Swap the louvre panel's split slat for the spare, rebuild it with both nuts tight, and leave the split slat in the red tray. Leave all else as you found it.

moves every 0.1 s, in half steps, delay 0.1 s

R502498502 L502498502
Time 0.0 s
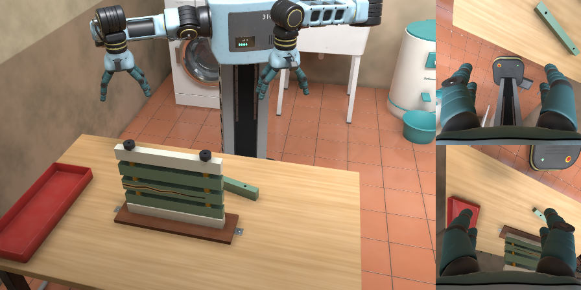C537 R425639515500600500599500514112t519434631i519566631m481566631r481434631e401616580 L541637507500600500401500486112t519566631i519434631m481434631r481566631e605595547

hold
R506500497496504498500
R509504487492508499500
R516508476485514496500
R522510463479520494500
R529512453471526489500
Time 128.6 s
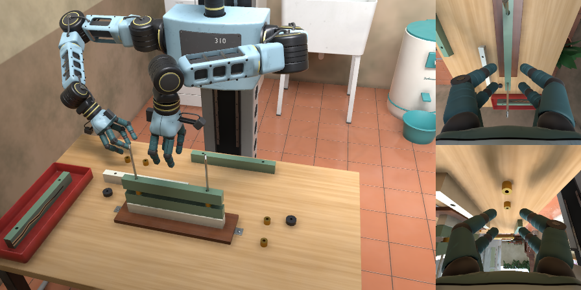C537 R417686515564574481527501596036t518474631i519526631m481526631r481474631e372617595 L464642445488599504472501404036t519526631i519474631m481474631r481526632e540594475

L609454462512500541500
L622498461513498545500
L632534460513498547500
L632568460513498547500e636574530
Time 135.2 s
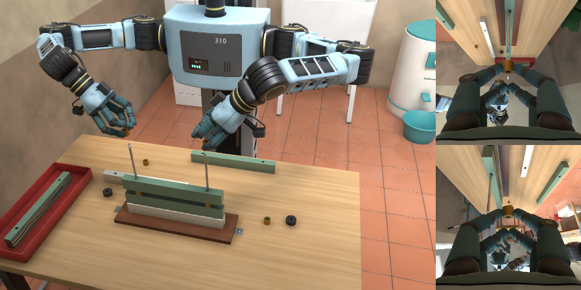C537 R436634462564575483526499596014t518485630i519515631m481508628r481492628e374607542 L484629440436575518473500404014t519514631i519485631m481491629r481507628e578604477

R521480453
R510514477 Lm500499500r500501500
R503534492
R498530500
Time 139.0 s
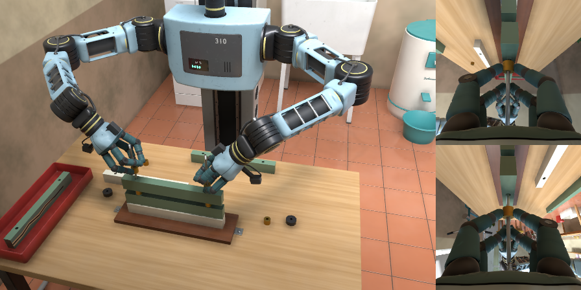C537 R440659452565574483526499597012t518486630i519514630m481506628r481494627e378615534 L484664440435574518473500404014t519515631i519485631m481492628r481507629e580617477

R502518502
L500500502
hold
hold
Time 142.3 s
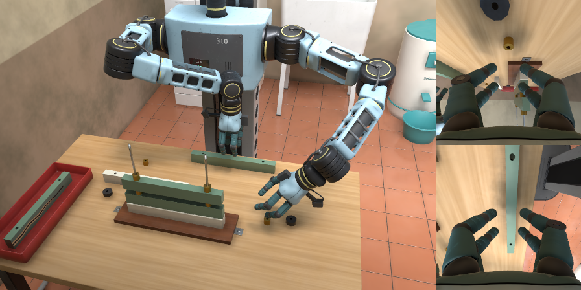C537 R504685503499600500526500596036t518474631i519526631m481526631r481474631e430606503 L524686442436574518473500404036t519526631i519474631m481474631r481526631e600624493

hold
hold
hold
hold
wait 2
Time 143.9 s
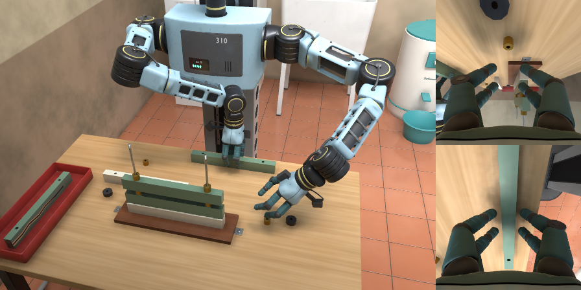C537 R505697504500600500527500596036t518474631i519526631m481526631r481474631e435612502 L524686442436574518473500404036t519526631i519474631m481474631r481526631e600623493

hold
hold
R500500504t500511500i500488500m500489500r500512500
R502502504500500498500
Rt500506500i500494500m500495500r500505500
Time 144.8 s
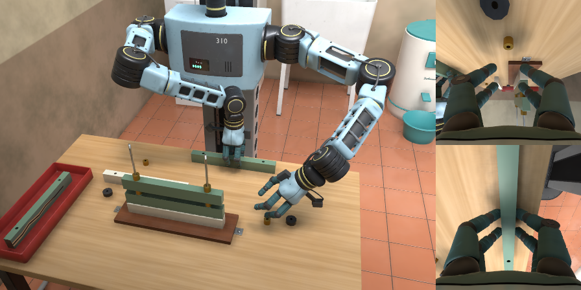C537 R505698504500600500527500596017t518483630i519517631m481517631r481483631e435612502 L524686442436574518473500404036t519526631i519474631m481474631r481526631e600624493

Rt500518492
hold
R498494502
R498478502
R498456500
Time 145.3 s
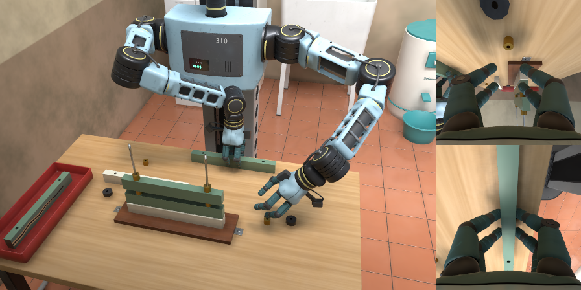C537 R505698504500600500527500596016t518484630i519516630m481516630r481484630e435612502 L524686442436574518473500404036t519526631i519474631m481474631r481526631e600624493

R489430489
R479408474
R460392450
R446384427
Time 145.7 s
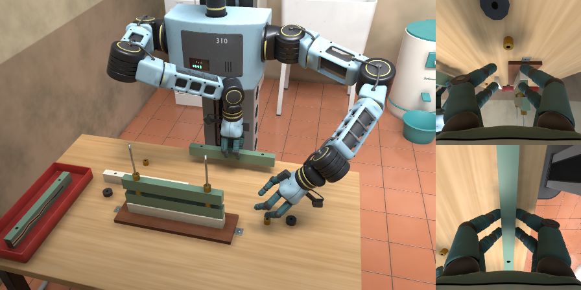C537 R504688502501600500527500596016t518484630i519516630m481516630r481484630e431607503 L524686442436574518473500404036t519526631i519474631m481474631r481526631e600624493

R434386413
R427390405
R423394402
R423394398
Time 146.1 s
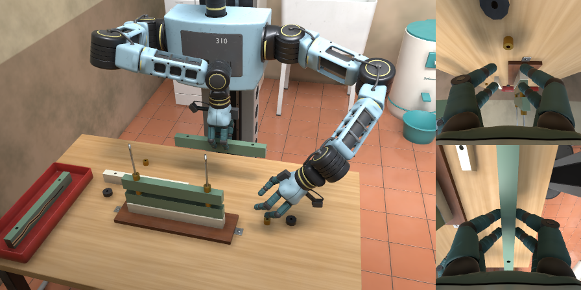C537 R494668488501600500526500596016t518484630i519516630m481516630r481484630e420600506 L524686442436574518473500404036t519526631i519474631m481474631r481526631e600624493

R423396398
R423396398500502500500
R423396400
R425394401
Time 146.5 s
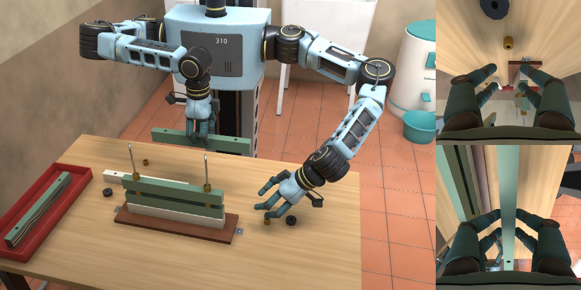C537 R481650470501600500527500596016t518484630i519516630m481516630r481484630e414595509 L524686442436574518473500404036t519526631i519474631m481474631r481526631e600624493

R428400407
R434408415
R446434431
R458462446
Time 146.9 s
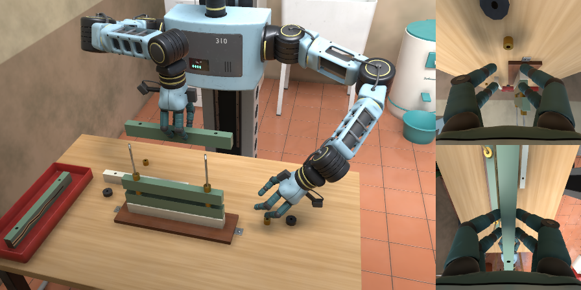C537 R469633454502600501527499596016t518484630i519516630m481516630r481484630e417591510 L524686442436574518473500404036t519526631i519474631m481474631r481526631e600623493

R474498469
R486522485
R494524497
hold
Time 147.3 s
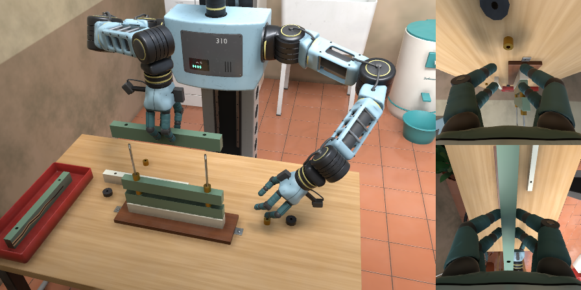C537 R463630446501600501527499596016t518484630i519516630m481516630r481484630e421591509 L524686442436574518473500404036t519526631i519474631m481474631r481526631e600623493

hold
hold
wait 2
R498502500500498500500
R500506500
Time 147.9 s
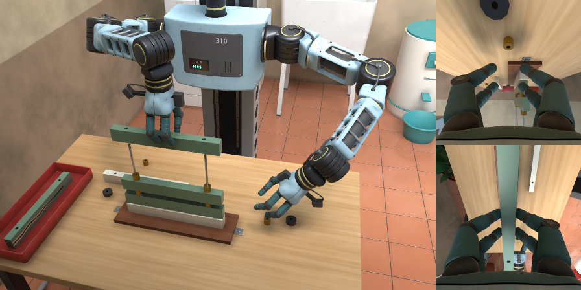C537 R463632446501600500527500596016t518484630i519516630m481516630r481484630e420592509 L524686442436574518473500404036t519526631i519474631m481474631r481526631e600623493

R500510500502498500500
R500510502
R498512502
R498512504
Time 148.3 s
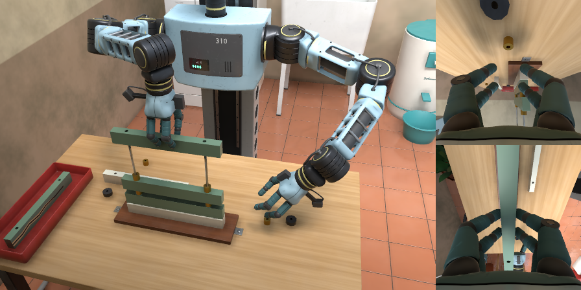C537 R463634446501600501526499596016t518484630i519516630m481516630r481484630e421593508 L524686442436574518473500404036t519526631i519474631m481474631r481526631e600623493

R498510504
R498508504
hold
hold
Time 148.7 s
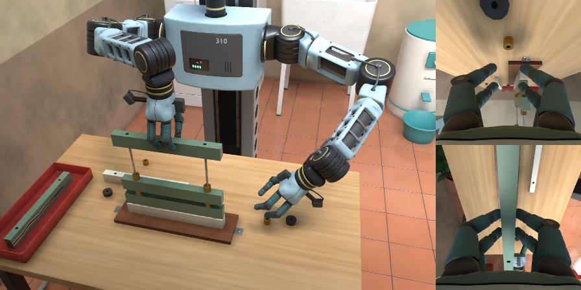C537 R463636446501600501526499597016t518484630i519516630m481516630r481484630e420593508 L524686442436574518473500404036t519526631i519474631m481474631r481526631e600623493

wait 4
R498498504
hold
hold
R496500504
R496504504
R496522504
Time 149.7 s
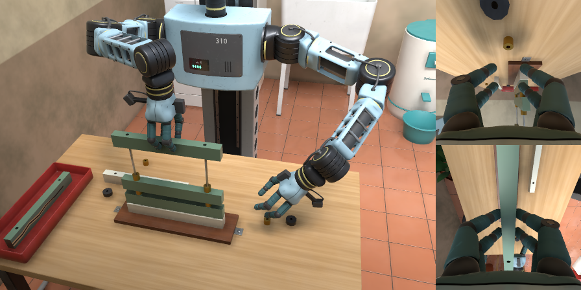C537 R463636446501600501526499596016t518484630i519516630m481516630r481484630e420593508 L524686442436574518473500404036t519526631i519474631m481474631r481526631e600623493

R498542502
R498566502
R498582504
R498588504
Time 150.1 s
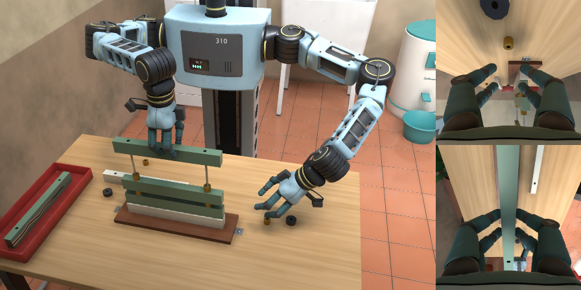C537 R463644446501600501526499596016t518484630i519516630m481516630r481484630e417598507 L524686442436574518473500404036t519526631i519474631m481474631r481526631e600623493

R498582504
R498564504
R498542504
R498522504
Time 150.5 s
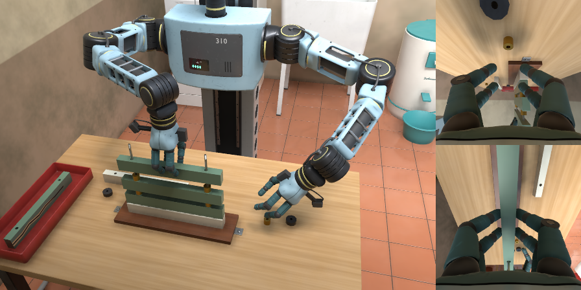C537 R463657446501600501526499596016t518484630i519516630m481516630r481484630e416602507 L524686442436574518473500404036t519526631i519474631m481474631r481526631e600623493

hold
hold
hold
R498500502500500502500t500513495i500478490m500478490r500522490
Rt500504498i500492497m500492497r500508497
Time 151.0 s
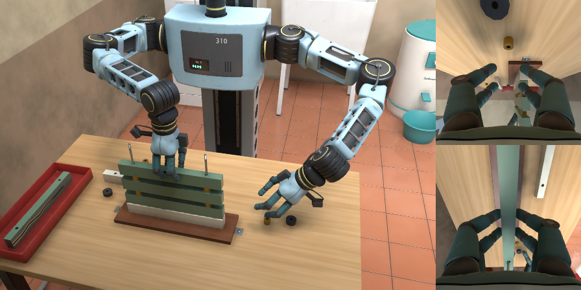C537 R463660446501600501526499596016t518484630i519516630m481516630r481484630e416604506 L524686442436574518473500404036t519526631i519474631m481474631r481526631e600623493

Rt500499500i500501500m500501500r500499500
R498496502t500497500i500503500m500503500r500497500
R498478502500500498500t500495500i500505500m500505500r500495500
R498456504t500492500i500508500m500508500r500492500
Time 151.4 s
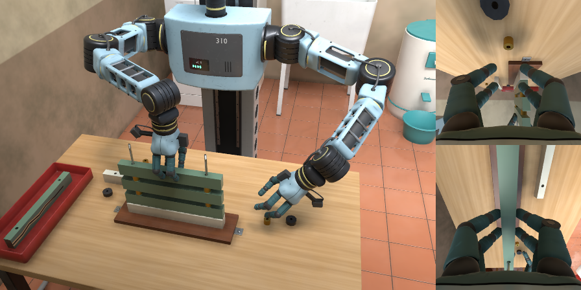C537 R463659446500600501526499596021t518482630i519519631m481519630r481481630e416603506 L524686442436574518473500404036t519526631i519474631m481474631r481526631e600624493

R495436513t500493501
R487428528498500498500t500496501
R472432555497500492500r500498501
R453442586497500486500
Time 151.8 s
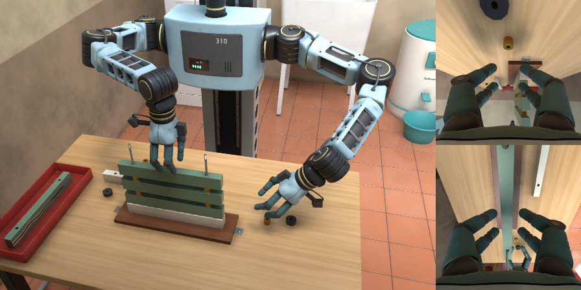C537 R463651447501600500526499596034t518475630i519525631m481525631r481475630e414599508 L524686442436574519473500404036t519526631i519474631m481474631r481526631e600623493

R438470611495500476500e364494581
R429502626492500467500e349518607
R430540630489500457500
R432568630489500451500
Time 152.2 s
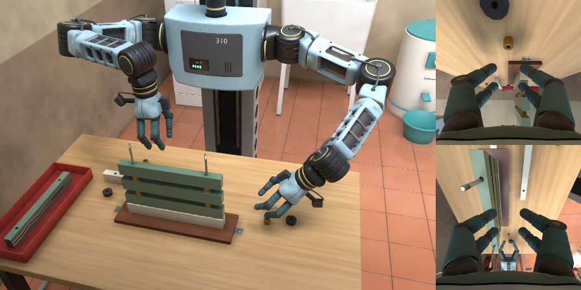C537 R454644463513599496526500596035t518474631i519526631m481526631r481474631e393597520 L524686442436574519473500404036t519526631i519474631m481474631r481526631e600623493

R437590625488500449500
R443602621488500447500
R448612618488500449500 L500498502
R452618614489500453500
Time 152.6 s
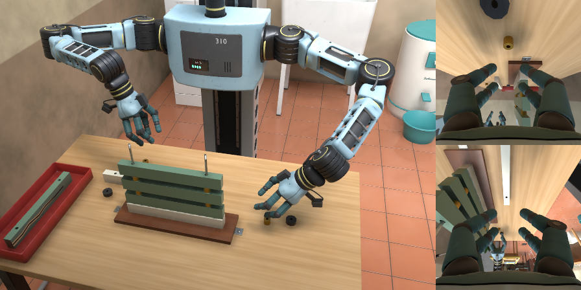C537 R442660486544589487527501596035t518474631i519526631m481526631r481474631e369614557 L523686442436574518473500404036t519526631i519474631m481474631r481526631e600624493

R457616607492500463500
R462610597493500473500
R472588577496500484500
R480566556499500492500
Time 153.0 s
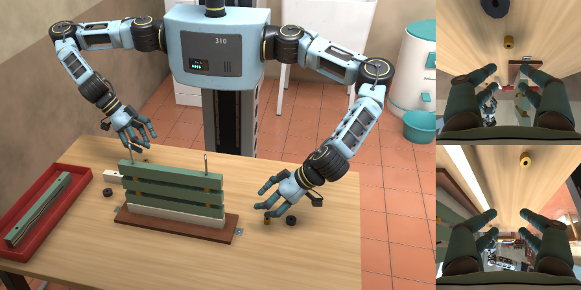C537 R435680504563576482527500596035t518474631i519526631m481526631r481474631e368619582 L523686442436574518473500404036t519526631i519474631m481474631r481526631e600624493

R490536533
hold
hold
hold
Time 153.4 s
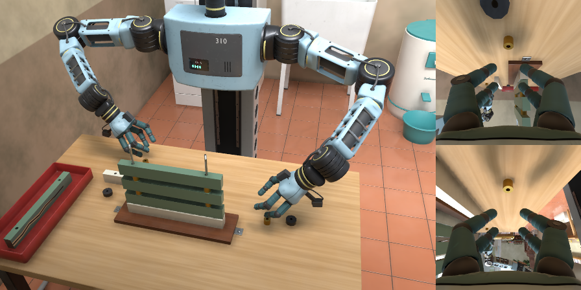C537 R433686510565574482527500596035t518474631i519526631m481526631r481474631e369618585 L523686442436574518473500404036t519526631i519474631m481474631r481526631e600624493

hold
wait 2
R502500500
hold
R502500500
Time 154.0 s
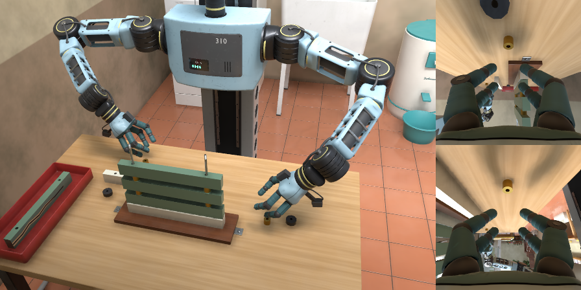C537 R434686509564575483527499596035t518474631i519526631m481526631r481474631e369619584 L523686442436574518473500404036t519526631i519474631m481474631r481526631e600624493

hold
hold
R500514502 L500514502
R498530502498500500500 L500530502
R498548502 L500548502498498500500e491512493
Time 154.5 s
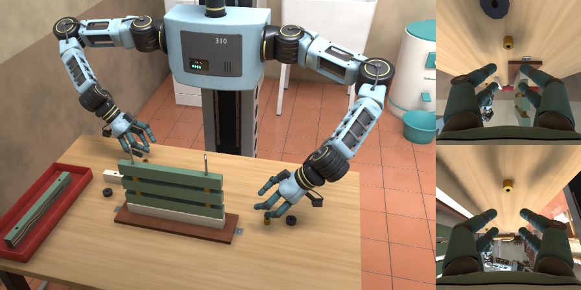C537 R434687509564575483527499596035t518474631i519526631m481526631r481474631e369619584 L523687442436574518473500404036t519526631i519474631m481474631r481526631e600624493

R498558502 L498556502e489512491
R498552502 L500552502
R498542502 L500540502
R498522502 L500522502
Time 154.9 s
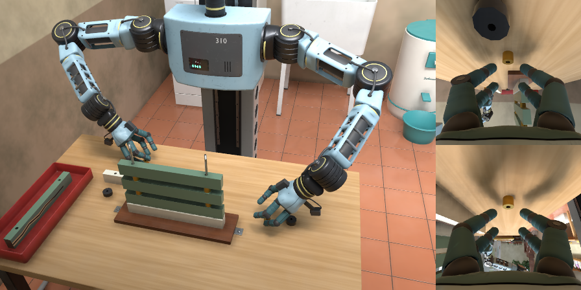C537 R433696509565574482527500596035t518474631i519526631m481526631r481474631e368620581 L523695442435574518473500404036t519526631i519474631m481474631r481526631e598626491

hold
hold
hold
hold
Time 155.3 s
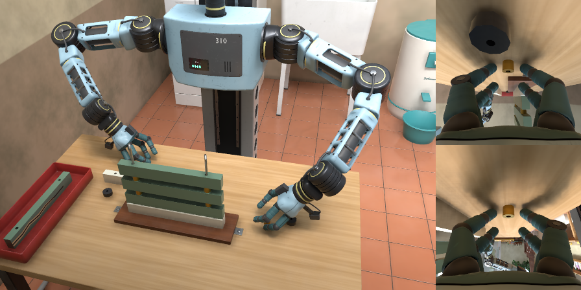C537 R433699509564574482527500596035t518474631i519526631m481526631r481474631e368621580 L523698442436574517473499404036t519526631i519474631m481474631r481526631e598627491

R500500502t500505501i500495501m500495501r500506500 L500500500t500495500i500506499m500505500r500495500
R500502502t500511501i500489501m500489501r500512500 L500500502500500502500t500489500i500513499m500511500r500489500
Rt500512500i500489500m500489500r500513499 L500500502t500489500i500512500m500511500r500489500
Rt500502499i500496499m500497499r500503499 L500500502i500508500
Rt500506498i500492498m500493498r500508498 Li500505499m500505499r500495499
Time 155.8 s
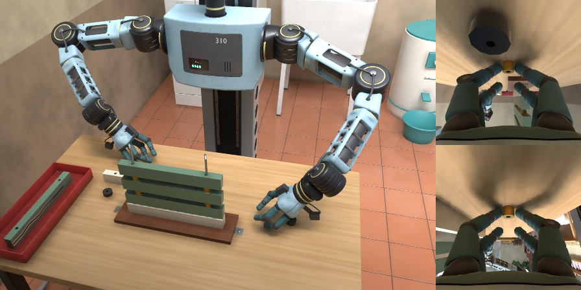C537 R433699510564575482527500596017t518485631i519517631m481517631r481485631e368621580 L523699442435574517474499404015t519516631i519484631m481484631r481516631e597627491

Rt500507497i500489496m500489496r500510496 Lt500495498i500509496m500509497r500491497
Rt500508498i500490497m500490497r500510497
Rt500504499i500494498m500497499r500503499 Lt500493498i500510497m500508498r500492498
Rt500502500i500495499m500502501r500498501 Lt500496499i500506499m500501500r500499500
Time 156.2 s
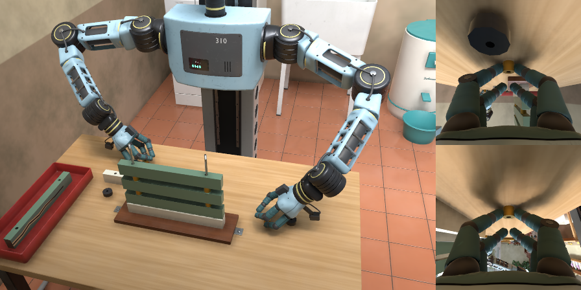C537 R433699509564574482527500596013t518486630i519516630m481509628r481493628e368621580 L523699442435574517474499404013t519515630i519486630m481491629r481509629e597627491

R502496502 L500496502t500497499i500504499m500497501r500503501
R502480502 L500480502
R502458500t500503499 L500458502
R501430488 L492424501
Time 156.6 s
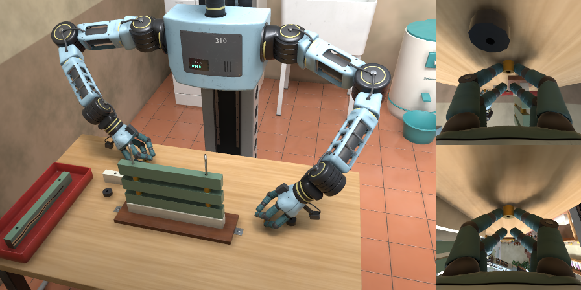C537 R433696509564575482527500596014t518485631i519516631m481511629r481490629e368620581 L523696442435574517473499404014t519515631i519485631m481490629r481511629e598626491

R503408474 L484396502
R507388449 L470374499
R508378429500500498500t500504499m500499500r500501500 L458360499
R511372412i500493498m500498500r500502500 L447356498t500496499i500507498m500501500r500499500
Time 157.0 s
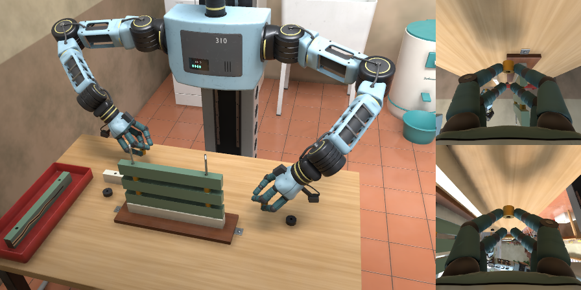C537 R434681504564575482527500596014t518485631i519516631m481511629r481490629e368619581 L520679442435574517474499403014t519515631i519485631m481489629r481511629e600622493

R512374404t500505498i500492497m500497499r500503499 L438354499i500508497m500502499r500498499
R513374400t500506498i500491497m500497499r500503499 L430358500t500495499i500509497m500503499r500497499
R513376398i500490496m500497498r500504498 L422362500m500504499r500496499
R513378398e515460396 L411370499t500494498i500510497e443452456
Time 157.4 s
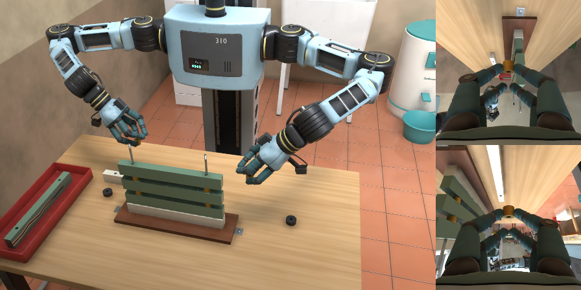C537 R435660487564575482527500596013t518486631i519515631m481509629r481493629e367618568 L509655441435574517474499404013t519515631i519485631m481491629r481509629e597617489

R515380396m500498499r500502499e523452393 L405378498i500508497m500501500r500498500e433448453
R515382394e533450392 L403392498t500497499i500505498m500497501r500503501e427448456
R515388396e541458395 L409408500t500496499i500506498m500498501r500502501
R514400404e546460405 L428438500i500508497m500499500r500501500
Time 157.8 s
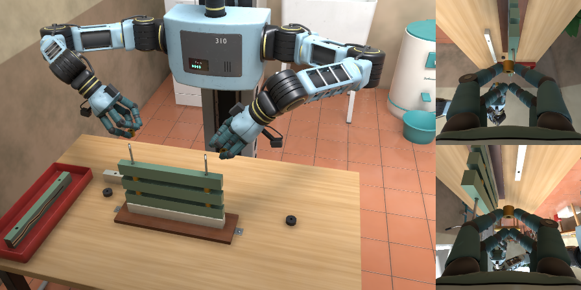C537 R437639469565574483526500596013t518486631i519515631m481508628r481494628e371611550 L493634440435574518473500404014t519515631i519485631m481492629r481508629e586608481

R513422416 L448470500i500507498
R509456435 L472504501t500497499i500506498m500499500r500501500
R507492455 L488524501i500505499m500498501r500502501
R503522475 L498526502
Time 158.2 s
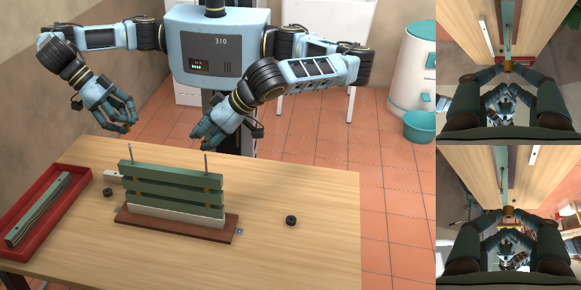C537 R439627454565574483526499597013t518486631i519515631m481508628r481494628e378605535 L484630440435574518473500404014t519515631i519485631m481491629r481509629e578604478

R501538492
R500532500
hold
hold
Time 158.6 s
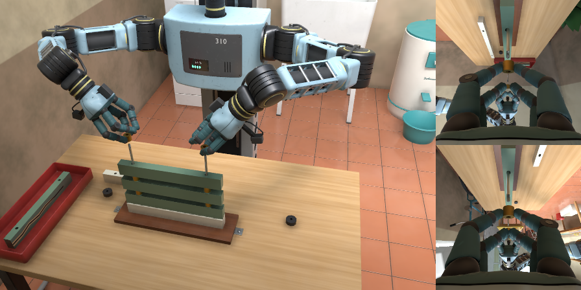C537 R440632452565574482527500596013t518486631i519515631m481508628r481494628e379606533 L484633440435574517473499404014t519515631i519485631m481490630r481511630e579606477

hold
hold
R500504502 L502502502502500502500
R502508502 L502504502
R502510502 L502508502502500502500
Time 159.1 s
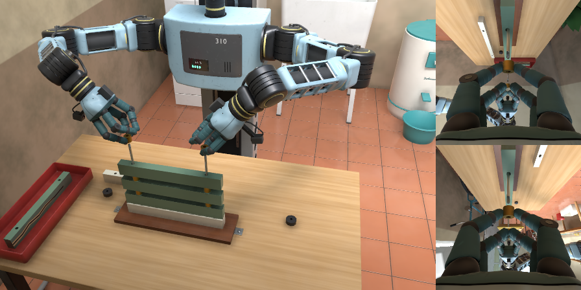C537 R440633452565574482527500596013t518486631i519515631m481508628r481494628e379607533 L484633440435573518473500404014t519515631i519485631m481490630r481511630e579606477

R502510502 L500510502
R500512502 L500512504
R500512502 L500512504
R500512502 L500512504
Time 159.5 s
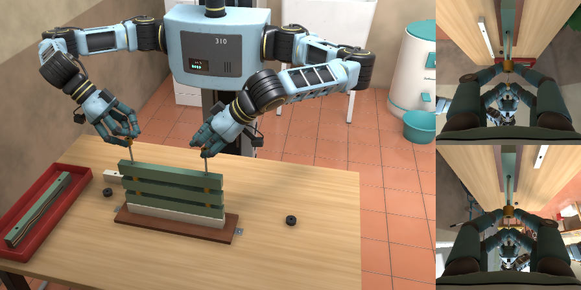C537 R440635452565574482527500596013t518486631i519515631m481508628r481494628e379608533 L484635440434573519473501404014t519515631i519485631m481490630r481511630e579607477

R500510502 L500510502
hold
hold
hold
